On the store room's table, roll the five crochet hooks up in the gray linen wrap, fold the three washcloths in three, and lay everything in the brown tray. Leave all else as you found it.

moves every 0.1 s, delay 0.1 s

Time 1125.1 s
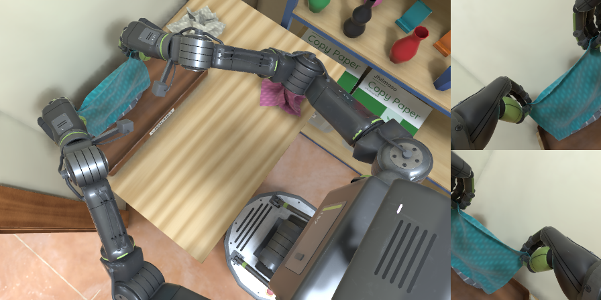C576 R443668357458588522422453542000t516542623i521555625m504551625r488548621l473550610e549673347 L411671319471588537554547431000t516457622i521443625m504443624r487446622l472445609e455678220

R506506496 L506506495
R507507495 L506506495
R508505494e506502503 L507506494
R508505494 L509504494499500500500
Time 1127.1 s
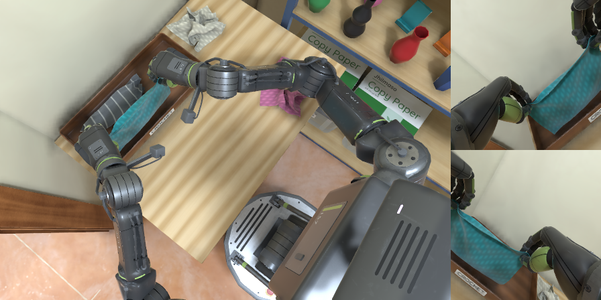C576 R458681346462590520421457543000t516542623i521555625m504551625r488548621l473550610e561682349 L425684308474590534556543429000t516457622i521443625m504443624r487446622l472445609e457689208

R505504497500500498500 L505505496
R505504497 L505504497499500500500
R504504496499500499500 L504503497
R503503497 L504503497499500499500
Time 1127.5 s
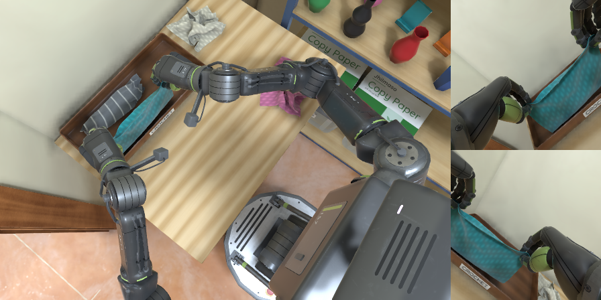C576 R460684345464591520420459543000t516542623i521555625m504551625r488548621l473550610e562683349 L427686307474591532556541428000t516457622i521443625m504443624r487446622l472445609e457691207

R503502498 L503503497
hold
hold
hold
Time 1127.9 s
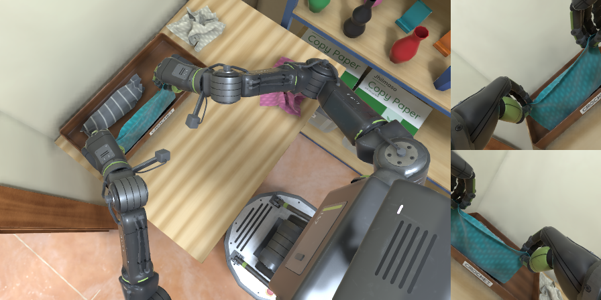C576 R461685344464591519419459543000t516542623i521555625m504551625r488548621l473550610e562684349 L428688306475592532556540428000t516457622i521443625m504443624r487446622l472445609e457692206

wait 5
R500500500 L500500500
R499501501 L498501501
R497502502 L497502502
R497503503 L497502503
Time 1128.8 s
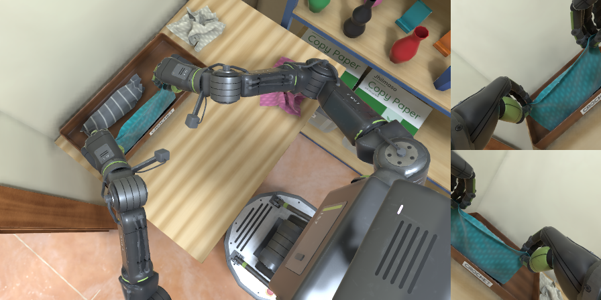C576 R460686344464591519419459543000t516542623i521555625m504551625r488548621l473550610e562684349 L427688307475592532556540428000t516457622i521443625m504443624r487446622l472445609e457692206

R497503503500500499500 L497503503
R496504503 L497503503
R495504503 L496504503499500500500
R495504503 L495504503
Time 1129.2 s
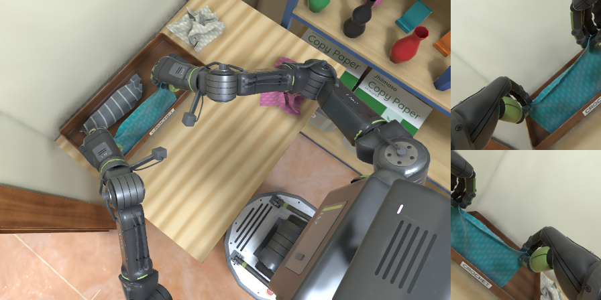C576 R458687346465592519419460543000t516542623i521555625m504551625r488548621l473550610e561685349 L426690308475592532556540428000t516457622i521443625m504443624r487446622l472445609e458692207

R495504504499500500500 L495504503
R495505504499500499500 L495505504500500499500
R495505504 L494506504
R494505504 L494505504499500499500
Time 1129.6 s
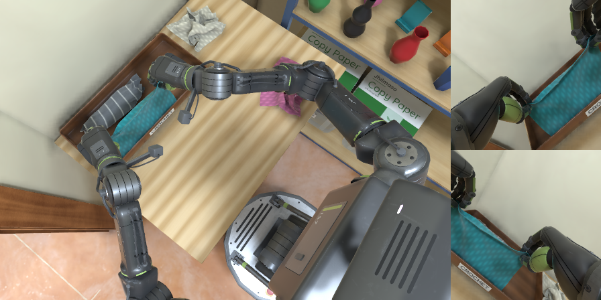C576 R456690348466592518419461544000t516542623i521555625m504551625r488548621l473550610e560685348 L423692310476592531557539427000t516457622i521443625m504443624r487446622l472445609e458692209

R494506505500500499500 L494505504
R494506505 L494505505499500500500
R493506505499500499500 L494506505499500500500
R493506505499500499500 L493505505499500499500
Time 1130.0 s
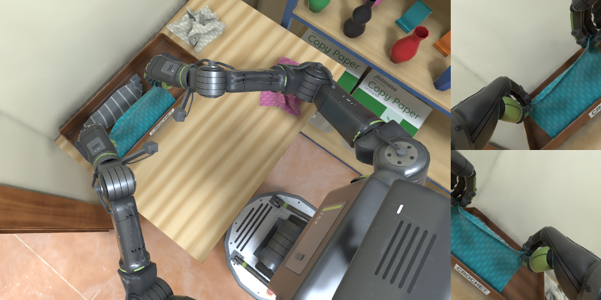C576 R452693350467593518418463544000t516542623i521555625m504551625r488548621l473550610e558685347 L420696312477593529557537427000t516457622i521443625m504443624r487446622l472445609e458691211

R493506505499500499500 L493505505499500499500
R494506505500500499500 L493505505
R494506505500500499500 L494506505499500499500
R493505505499500499500e494495499 L494506504
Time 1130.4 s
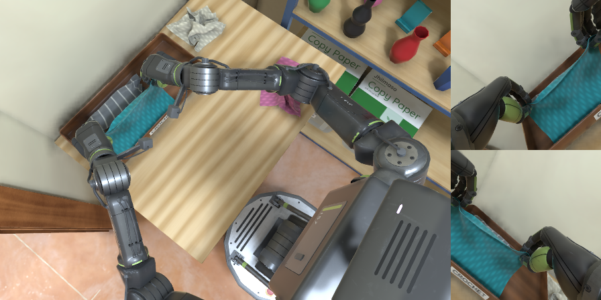C576 R449697353469594517417465544000t516542623i521555625m504551625r488548621l473550610e556685346 L417699315479594528557535426000t516457622i521443625m504443624r487446622l472445609e458690214

R494506505499500499500 L493506504499499500500
R494506505500500499500 L493505504499499500500
R494507504500500499500 L494504505499500499500
R494505504499500499500 L494505504
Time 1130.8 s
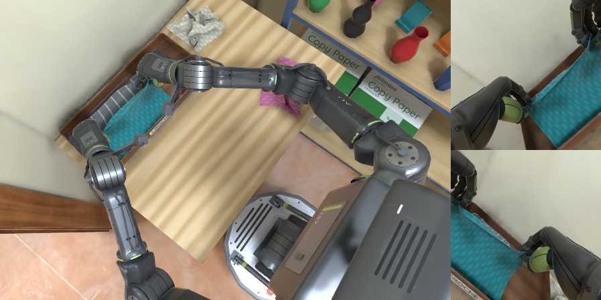C576 R446699355471594516417467544000t516542623i521555625m504551625r488548621l473550610e554684345 L414701317479594526558533426000t516457622i521443625m504443624r487446622l472445609e459689216

R494505504 L494505504499500500500
R495505504500500499500 L495505504499500500500
R495505504 L495504504499500499500
R495504503 L495504503
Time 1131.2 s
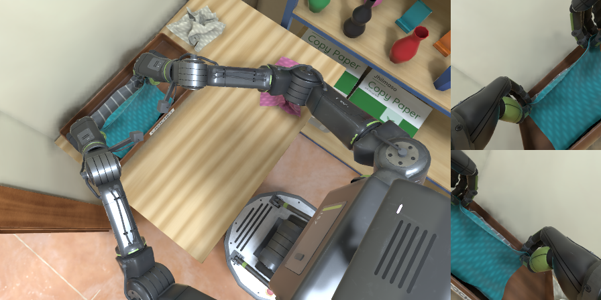C576 R444702357472595515416469544000t516542623i521555625m504551625r488548621l473550610e552684344 L411704319480595525558532425000t516457622i521443625m504443624r487446622l472445609e459688219

R496504503500500499500 L496503503
R496504503 L496504503500500500500
R496503503 L496503503499500500500
R497503502499500500500 L497502502
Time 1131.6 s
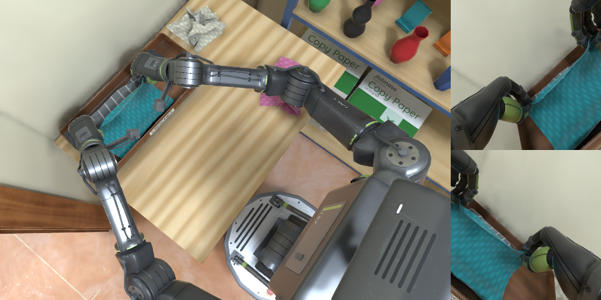C576 R441705359474595515416470545000t516542623i521555625m504551625r488548621l473550610e550683343 L409706320481595524559530425000t516457622i521443625m504443624r487446622l472445609e459687221

R498502502 L498502502
R498501501 L498502501500500500500
hold
R501499500
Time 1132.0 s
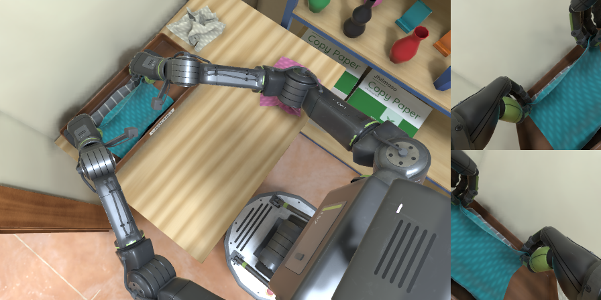C576 R440706360474596514416470545000t516542623i521555625m504551625r488548621l473550610e548683342 L407708322482596523559530425000t516457622i521443625m504443624r487446622l472445609e459686223

hold
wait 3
R501501499500500499500 L501500499
R502502498 L502502498499499499500
R503503498 L504503497
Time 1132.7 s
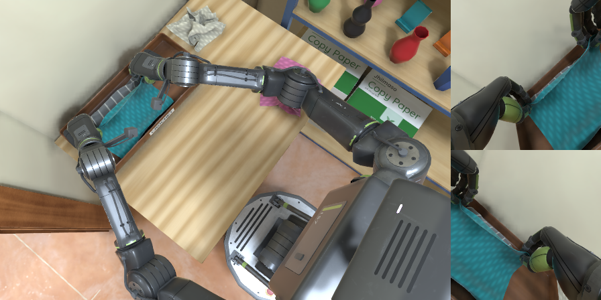C576 R440707359475596514415471545000t516542623i521555625m504551625r488548621l473550610e548683342 L407708321482596523559529425000t516457622i521443625m504443624r487446622l472445609e460686223

R504504498500499499500 L505503497
R504505497 L505504496
R504505496499499499500 L505504496499499499500
R505505496499499499500 L506504495
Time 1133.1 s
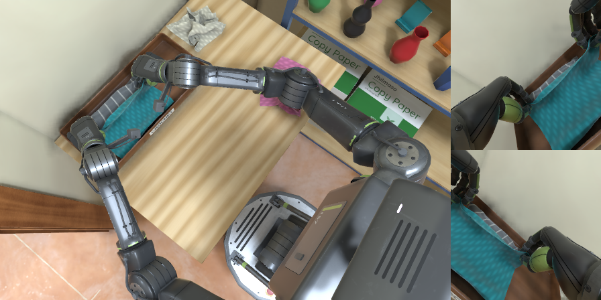C576 R441709359475596513415472544000t516542623i521555625m504551625r488548621l473550610e549684342 L409710320482596522560528425000t516457622i521443625m504443624r487446622l472445609e460688222

R506504496499499499500 L507503495499500499500
R507504495499499498500 L507504494498500499500
R507504495499499498500 L508504494498499499500
R507505495499499498500 L508503494498499499500
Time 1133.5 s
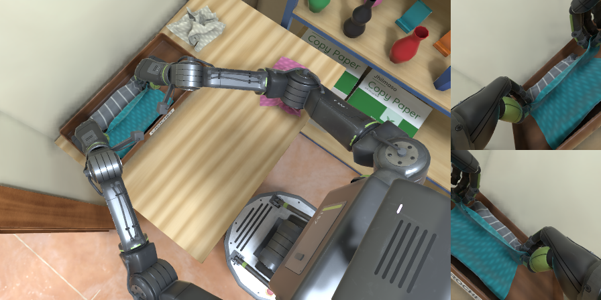C576 R444712357478597511413475543000t516542623i521555625m504551625r488548621l473550610e551685343 L412713318484597519561525425000t516457622i521443625m504443624r487446622l472445609e460690220

R507505495499499498500 L508503494498500498500
R507504495499499498500 L508503495
R507504495 L508504494498500499500
R507504494499499498500 L507503494498500499500
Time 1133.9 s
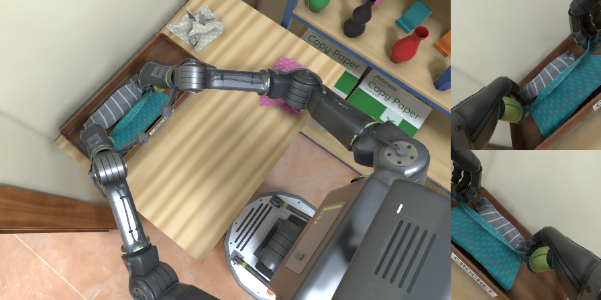C576 R446714355480598510412478542000t516542623i521555625m504551625r488548621l473550610e553686343 L415714316486597517562522425000t516457622i521443625m504443624r487446622l472445609e461691219

R507504494 L507502494499500499500
R506504495499500498500 L507503495499500499500
R506504496 L506502495499500499500
R505502496499499499500 L506502496498500499500
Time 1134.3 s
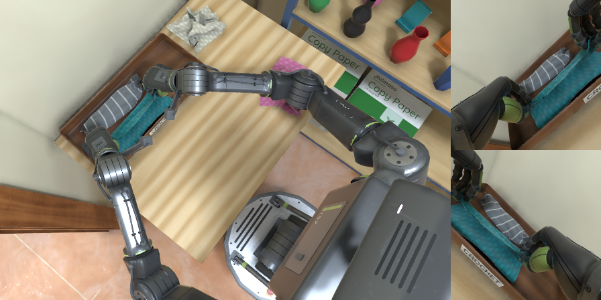C576 R449717353483598508411481542000t516542623i521555625m504551625r488548621l473550610e554688343 L417716314487598515562520424000t516457622i521443625m504443624r487446622l472445609e461693217

R505502497 L506502496
R504502497500500499500 L505501497499500499500
R504502497500500499500 L504501497
hold
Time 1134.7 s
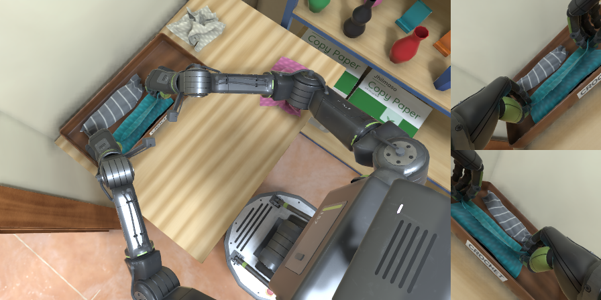C576 R450718352484598508411482542000t516542623i521555625m504551625r488548621l473550610e556689343 L419717313489598513562518424000t516457622i521443625m504443624r487446622l472445609e461694216

hold
hold
R502500498500500499500 L502500498499500499500
R504501497499500498500 L503502497
R504502497499500498500 L503502497498501499500
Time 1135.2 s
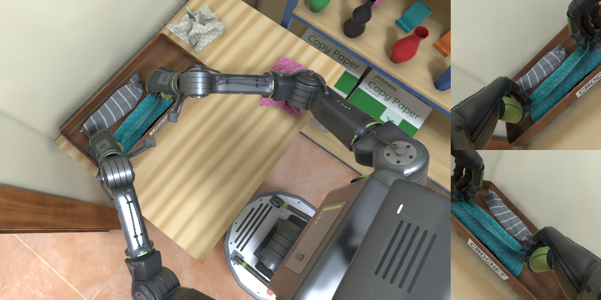C576 R451719351485599507410483541000t516542623i521555625m504551625r488548621l473550610e556689343 L420718312490599513563516424000t516457622i521443625m504443624r487446622l472445609e461694216

R503502498 L503502498
R502501498500500499500 L502500499499500499500
R502500499i499495498 L502500499
R501499500t500507498i499497499m500498499r499502500l499502500
